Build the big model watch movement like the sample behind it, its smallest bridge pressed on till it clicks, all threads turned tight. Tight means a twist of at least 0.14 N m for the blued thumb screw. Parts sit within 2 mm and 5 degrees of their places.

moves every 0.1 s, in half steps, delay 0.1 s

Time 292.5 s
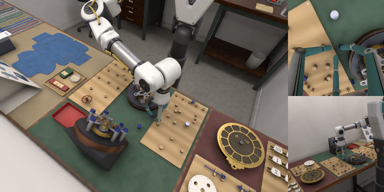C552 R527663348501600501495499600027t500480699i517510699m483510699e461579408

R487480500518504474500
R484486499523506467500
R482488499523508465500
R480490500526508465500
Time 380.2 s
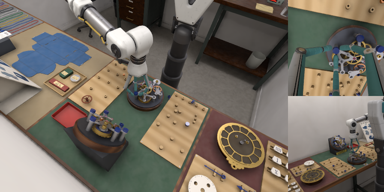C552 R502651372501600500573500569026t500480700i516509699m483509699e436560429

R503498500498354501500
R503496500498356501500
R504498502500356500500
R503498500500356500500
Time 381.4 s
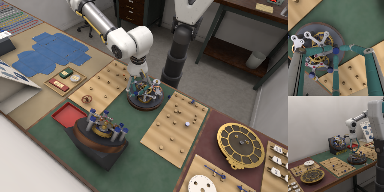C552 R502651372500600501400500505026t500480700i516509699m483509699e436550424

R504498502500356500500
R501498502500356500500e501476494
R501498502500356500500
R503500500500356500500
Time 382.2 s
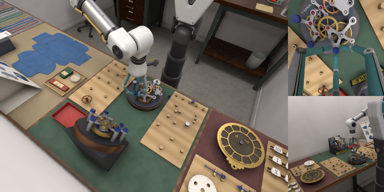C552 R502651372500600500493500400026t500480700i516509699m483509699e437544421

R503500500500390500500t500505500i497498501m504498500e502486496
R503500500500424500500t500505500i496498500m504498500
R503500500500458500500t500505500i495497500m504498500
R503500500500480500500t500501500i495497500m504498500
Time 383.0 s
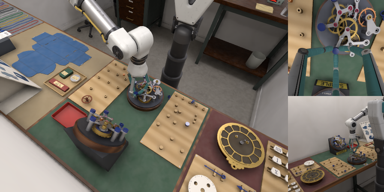C552 R502651372500600500562500421016t500485700i512508700m488507699e438542420

R503498500500506500500t500522491i474483487m526485488
R503498500500540500500t500526489i469480483m531482484
R503498500500584500500i468479483m532481484
R503498500498622501500t500527489
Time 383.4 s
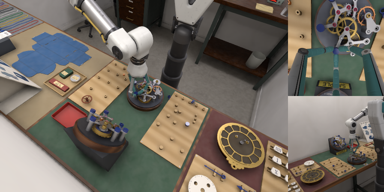C552 R502652372500600500554500416014t500487699i511507699m489507699e438542420

R504498502498642501500m532481483
R503498500500648500500e496518511
R503498500500650500500
R504498499500652500500
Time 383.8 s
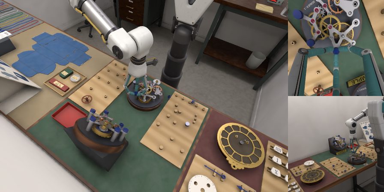C552 R502652373500600500483500401013t500487699i511507699m489507699e437545422

R504496499500652500500
R503496500500652500500e496516511
R503496500500652500500
R503496500500652500500
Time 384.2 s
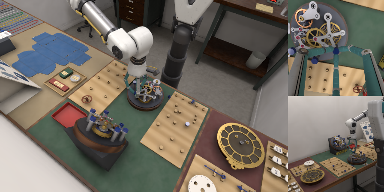C552 R502652373500600500417500445013t500487699i511508699m489507699e437548423

R503496500500652500500
R503496500500652500500
R503498500500652500500e497520512
R503496500500652500500
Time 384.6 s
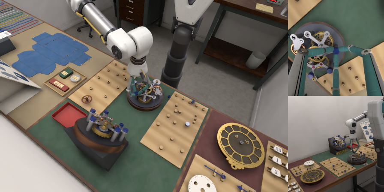C552 R502652373500600500403500523013t500487699i511508699m489507699e436551424

R503496500500652500500
R503496500500652500500t500526489i468478482
R503496500500650500500
R503496500500626500500e499518511
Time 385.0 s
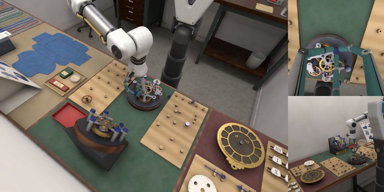C552 R502652373501600500450500586013t500487699i512507699m490507699e436554426

R502496499500600500500
R502496499500576500500
R503496500500564500500
R501496502501558502500i466480482m530479483
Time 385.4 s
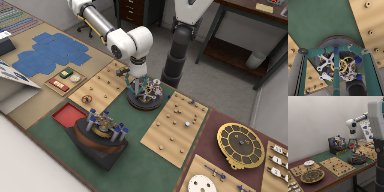C552 R502652372501600500502500600014t500487699i512506699m490508699e436557427

R503496500500558500500
R503496500500558500500i465483482m529476483
R501496502500558500500t500523491i467486484m525476486
R501496502500556500500t500517494i473491489m517479490
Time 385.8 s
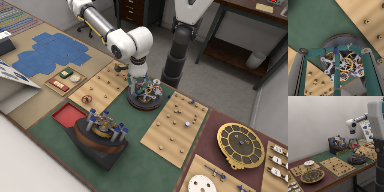C552 R502652372501600500533500594014t500487699i513504699m492510698e436559428

R501496502500556500500t500520492i469489486m520477488e499504506
R503496500500556500500t500523491i466487484m523475485
R503496500500558500500t500526490i463486482m527473483
R503496500500558500500m526472483
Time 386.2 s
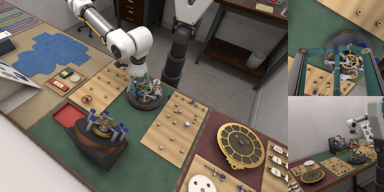C552 R502652372501600500560500580014t500487699i513505699m491509699e436560429

R503496500500556500500i462487482
R503496500500546500500m526471483
R503496500500536500500
R503496500500526500500t501525490i462489482m525470483
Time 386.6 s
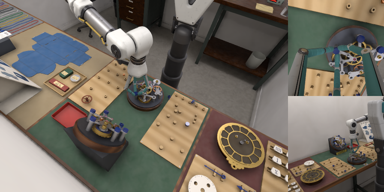C552 R502652372501600500580500560013t500487699i513504699m491509699e436562429

R503498500500498500500
Rt501525490i461490482m524469483
hold
hold
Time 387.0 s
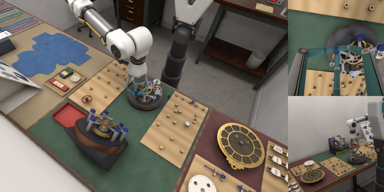C552 R502652372501600500581500558013t500487699i512505699m491509699e436562430

Rt501525490i461490482m524468483
R503498500500502500500
R503498500500520500500
R503498500501542502500
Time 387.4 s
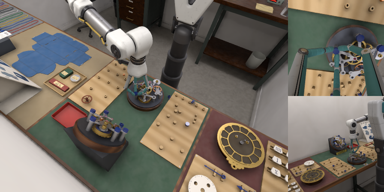C552 R502652372501600500581500559013t500487699i512505699m490508699e436562429

R503498500501544502500t501525490i460491481m524467482
hold
hold
Rt501521492i464488482m527500489
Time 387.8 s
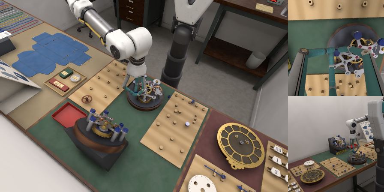C552 R501652373500600501591500542010t500491697i507507697m492487694e436563430

R517494489497502500500t500520492i475481486
Rt500518493i476479486m526505492
hold
hold
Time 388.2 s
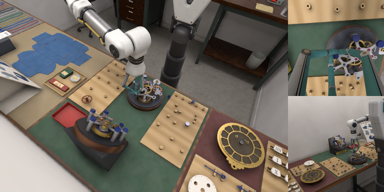C552 R500652375499600501591500540004t500499695i501507696m497483692e436564430

R519492483496514498500
R519492483495536496500
R519492483493542498500
hold
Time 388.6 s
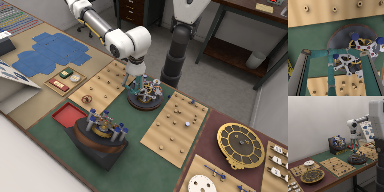C552 R500652375499600501595500531005t500498695i502507697m497483692e437564430

hold
hold
hold
hold
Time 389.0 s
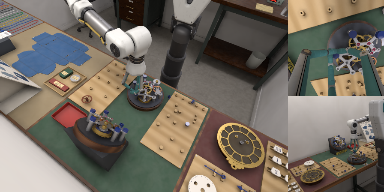C552 R500652375499600500598501521005t500498695i503506697m497483692e437565430

R519492483495524496500
R519494483495542496500
R519494483495542496500e494502512
hold
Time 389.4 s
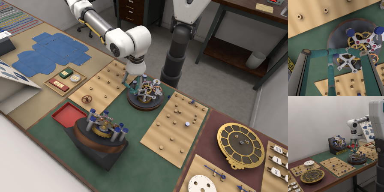C552 R500652375500600500600500509004t500498696i503505697m497483692e436566431

R515492481496512498500t500519491i472481484m526504490
hold
hold
hold
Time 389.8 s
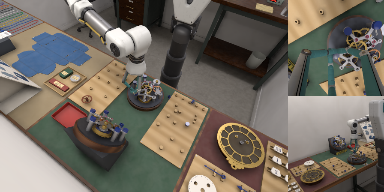C552 R500652375500600500600500500004t500498695i503505697m497483692e436566431

R515494481496522498500
R515494481496542498500
R515494481496542498500
hold
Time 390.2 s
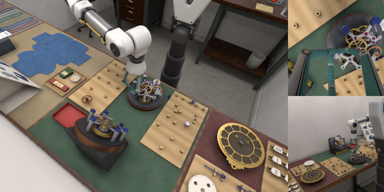C552 R501652375500600500599500488004t500498696i504504697m497482692e436566431

hold
R514492479496504498500
hold
hold
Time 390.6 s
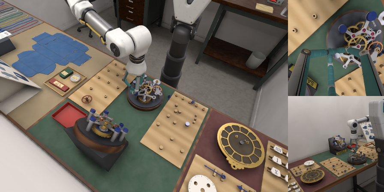C552 R501652375500600500598500480005t500497696i504503697m497482692e437567432

R504498499500500500500
hold
R505498496t500520492
R505498494
hold
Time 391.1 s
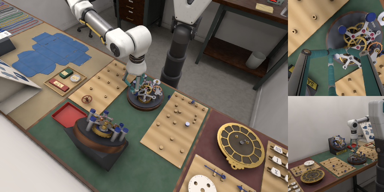C552 R501652376500600501598500479003t500499695i502505697m497483692e436567432

R503498500500500500500i473480484m526503490
hold
R502498499t500517492i474480484
hold
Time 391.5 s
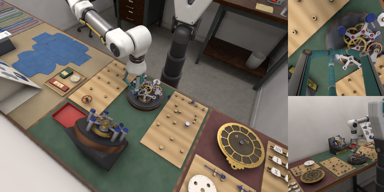C552 R501652376500600501598500479003t500501695i500508697m498485692e436567433

Rt500515492i476479484m526501490
R503498500500500500500t500514493i476480485
Rt500513493
Rt500512493i477480485
Rt500511493i478480485
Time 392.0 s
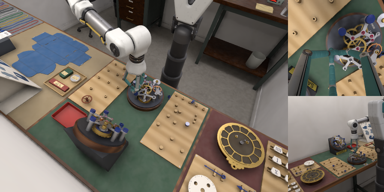C552 R500652377500600502598501479005t500503693i498509697m499485692e436567433

Ri479481485m524501490
Rt500510494i478485486m521499490
Rt500501498i487491493m513503496
Rt500485503i506502501m496513503
Rt500474506i519510505m482521507
Rt500474506i520510505m481523508
Ri516503504
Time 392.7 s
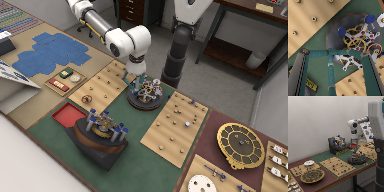C552 R501652377500600502598501479008t500498692i504511697m495484692e436567434

Rt500494502i506497501m491516505
Rt500501501m491518505
Ri499497499m491520505
Rt500503500m491523505
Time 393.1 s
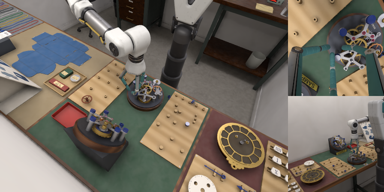C552 R500652377500600502598501479029t500475699i519514701m487495696e435567434

Ri499498499m490525505
Rm489527505
Rt500501501i499499500m486526506
R517498492499498498500t500501501i499499500m485527506
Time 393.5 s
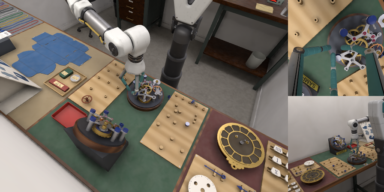C552 R499652377499600502598501478025t500478699i518512700m487498697e435567434

R532492466492496496500m485529506
R545488440489486496500t500501500m489528504
R539486445492452496500t500501500i500499500m503506499
R525488461495414496500t500501500i495503499m509487497
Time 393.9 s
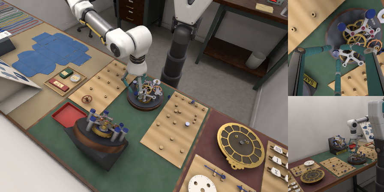C552 R502652373501600499598499480042t500479699i522506700m473526703e437567431

R516490478496384498500t500502500i487509498m512487497
R510492487497370500500t500501500i480509497m512487497e494470492
R507492492497364500500i477507496m504493499
R505494494499362498500i477503496m500496500
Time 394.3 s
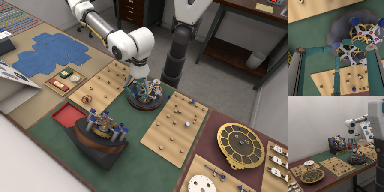C552 R505651369502600498595498531036t500481700i531508702m484514700e438565428

R502498499500362500500i496499499
R501500502500366500500t500503500i502497501m502498500
R501500502500392500500t500505500i502494502m504497500
R498502501500426500500t500505500
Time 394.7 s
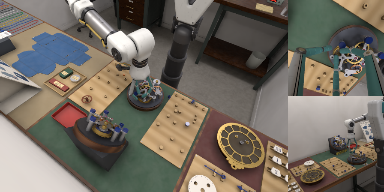C552 R506650368504600500549498587023t500481700i508514697m484510699e438561425

R496502501500458500500t500505500i504492502m504498500
Rt500505500i502495502m504498500
Rt500505500i501496502m504498500
Rt500505500i501497502m504497500
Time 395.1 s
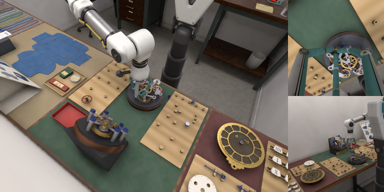C552 R506650368504600502518498598009t500488700i505506698m489506699e438560425

Rt500505500i499497501m504497500
Rt500505500i499497501m504497500
R500500500t500505500i499498501m505498500
R501494502t500503499i500498500m504499499
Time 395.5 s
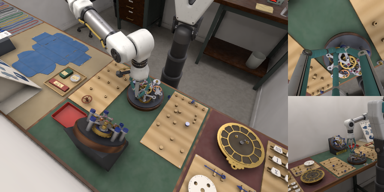C552 R505650368504600502517498599000t500494700i503503699m493503700e438560425

R501486502t500505498i497496498m506497497
R501478502498494504500t500502498i499497498m504498497
R502470503496486508500t500500499i500499499m502499499
R502474506496474508500t500493500i507503501m495503500
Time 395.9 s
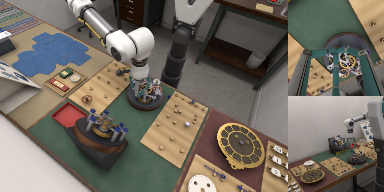C552 R505648368503600501516498599000t500494700i504503699m494503699e438559425

R500480510496466505500t500497500i504501501m498501500e494474499
R495490514500462503500t500493500i507504500m494504500e489480509
R491494514498460501500t500498500i502501500m498501500
R492500516500458500500t500493500i506504500m494504500
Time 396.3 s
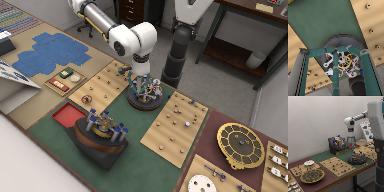C552 R504646369500600500498500600012t500488700i510506699m489506699e437556424

R491502514500458500500t500493500i506504500m494504500
R494502515500458500500
R493502513500460500500
R496500511500472500500i501500500
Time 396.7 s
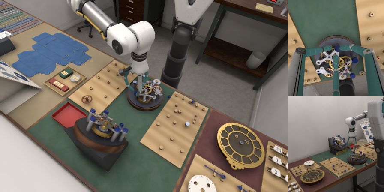C552 R503646371500600500476500597027t500480700i516510699m483510700e436554426

hold
hold
hold
hold
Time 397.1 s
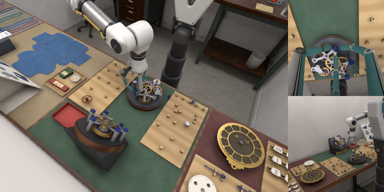C552 R502646372500600500467500594027t500480700i517510699m483510700e435554427

R503508500501498502500
R503516500
R503522500
R503522500
R504518502
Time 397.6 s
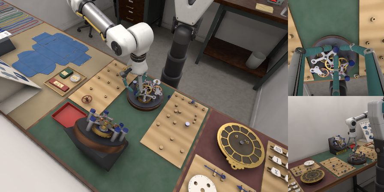C552 R502648372500600500466500594027t500480700i517510699m483510700e436555427

R504514502
hold
hold
hold
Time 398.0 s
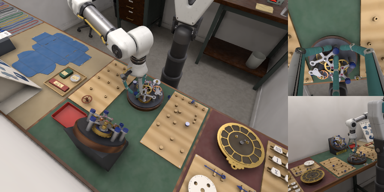C552 R502651372500600500466500594027t500480700i517510699m483510700e436556427

Rt500503500i498499500m502498500
Rt500505500i496498500m504497500
Rt500505500i496498500
Rt500505500i496498500m505498500
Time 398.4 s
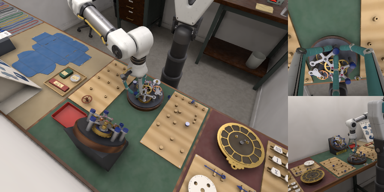C552 R502651372500600500466500594023t500483700i515509699m484509700e436557427

Rt500505500i496497500m505498500
Rt500500499i496497500m501500500
Rt500508497i490494496m510494496
Rt500516494i481489491m520488491
Rt500520493i477487489m524486489
R503498500t500516494i482490492m520489491
hold
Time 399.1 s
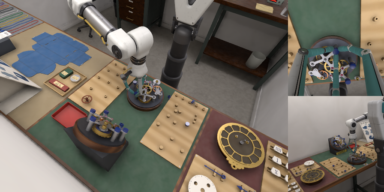C552 R502651372500600500466500594014t500487699i511507699m488507699e436557427

Rt500515495m519488492
Ri482489492
hold
Rt500516494i481489491m520487491
R501498502500502500500i480488491m521487491
R501498502500512500500t500517494m522486490
R503498500500524500500i479488490
R503498500498532501500t500518494
R503498500498536501500i478488489m523485489
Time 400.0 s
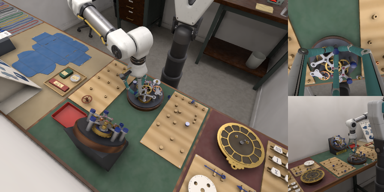C552 R502651372500600500473500596014t500487699i511506699m488508699e436557427

R501498502498536501500t500519493i476488489m523483489
R501498502500538500500t500521492i472487487m525480487
R500496500500538500500i472488487m524480487
R500496500500536500500i471489487m523480487
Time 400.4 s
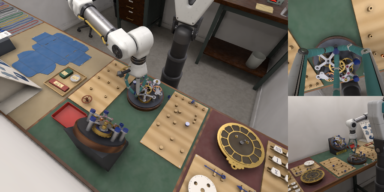C552 R502652372500600500492500600014t500487699i513504699m490508699e436558427

R500496500500530500500i470490487m523479487
R501498502500524500500
R503498500500518500500i471492487m523477487
R503496500500514500500i470494487m522476487
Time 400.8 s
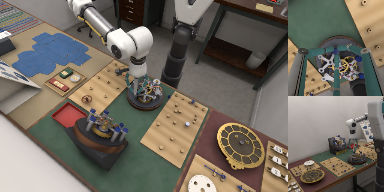C552 R502652372500600500508500600014t500487699i512503699m490509699e436559428

R503496500500512500500
R503496500500514500500i469495488m521475487
R503496500500520500500e498494501
R503498500500500500500i469497488m520473487e498500504
